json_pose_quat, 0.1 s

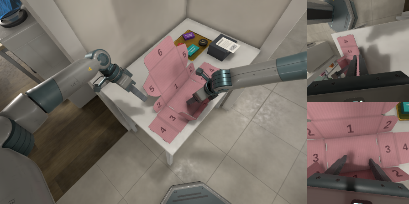R 668 -93 818, 31 16 -94, 45 -89 0, 90. L 652 175 933, -17 -46 -87, 75 51 -42, 9. Base. Camera 288 115 1539, 48 2 -88, -14 -99 -10
{"right": {"position": [0.668, -0.093, 0.818], "rotation": [0.041, -0.957, -0.229, -0.170], "gripper": 0.090}, "left": {"position": [0.652, 0.175, 0.933], "rotation": [0.024, 0.424, 0.869, -0.255], "gripper": 0.009}, "base": [0.000, 0.000, 0.000]}

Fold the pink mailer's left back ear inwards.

{"right": {"position": [0.668, -0.093, 0.810], "rotation": [0.040, -0.959, -0.226, -0.168], "gripper": 0.091}, "left": {"position": [0.661, 0.175, 0.879], "rotation": [0.087, 0.434, 0.852, -0.279], "gripper": 0.000}}
